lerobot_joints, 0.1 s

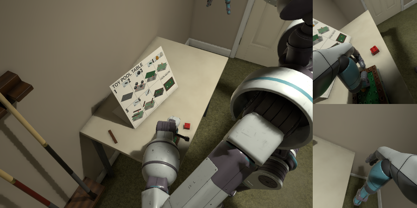R joints 16 73 12 109 68 -72 15, 604 -573 1113, 0 0 -100, 100 0 0, 119, tips 21 -14 152, 30 130 154, 6 130 155. L joints 26 63 -55 128 47 -42 -8, 380 158 776, 1 0 -100, -43 90 0, 4, tips 24 -40 133, 28 -75 135, 9 -56 85. Torso joints 533. Camera 47 690 1866, 39 -46 -80, -77 -64 0
{"right_j1.pos": 15.7, "right_j2.pos": 72.6, "right_j3.pos": 12.1, "right_j4.pos": 108.8, "right_j5.pos": 67.6, "right_j6.pos": -71.6, "right_j7.pos": 15.2, "right_grip.pos": 100, "right_thumb_x.pos": 21.3, "right_thumb_y.pos": -13.5, "right_thumb_z.pos": 151.9, "right_index_x.pos": 29.9, "right_index_y.pos": 129.6, "right_index_z.pos": 153.6, "right_middle_x.pos": 5.7, "right_middle_y.pos": 130.3, "right_middle_z.pos": 154.5, "left_j1.pos": 26.4, "left_j2.pos": 62.8, "left_j3.pos": -54.5, "left_j4.pos": 127.8, "left_j5.pos": 47.1, "left_j6.pos": -41.8, "left_j7.pos": -7.8, "left_grip.pos": 4, "left_thumb_x.pos": 24.5, "left_thumb_y.pos": -40.5, "left_thumb_z.pos": 132.7, "left_index_x.pos": 27.5, "left_index_y.pos": -74.5, "left_index_z.pos": 134.6, "left_middle_x.pos": 8.7, "left_middle_y.pos": -55.6, "left_middle_z.pos": 85.3, "t1.pos": 532.7}

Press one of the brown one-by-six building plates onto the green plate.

{"right_j1.pos": 15.7, "right_j2.pos": 72.6, "right_j3.pos": 12.0, "right_j4.pos": 108.8, "right_j5.pos": 67.6, "right_j6.pos": -71.6, "right_j7.pos": 15.2, "right_grip.pos": 100, "right_thumb_x.pos": 21.3, "right_thumb_y.pos": -13.4, "right_thumb_z.pos": 152.0, "right_index_x.pos": 30.0, "right_index_y.pos": 129.5, "right_index_z.pos": 153.6, "right_middle_x.pos": 5.7, "right_middle_y.pos": 130.2, "right_middle_z.pos": 154.5, "left_j1.pos": 26.4, "left_j2.pos": 62.8, "left_j3.pos": -54.6, "left_j4.pos": 127.7, "left_j5.pos": 47.1, "left_j6.pos": -41.7, "left_j7.pos": -7.8, "left_grip.pos": 3, "left_thumb_x.pos": 24.3, "left_thumb_y.pos": -40.8, "left_thumb_z.pos": 132.9, "left_index_x.pos": 27.4, "left_index_y.pos": -74.9, "left_index_z.pos": 134.7, "left_middle_x.pos": 8.7, "left_middle_y.pos": -55.2, "left_middle_z.pos": 90.4, "t1.pos": 532.7}
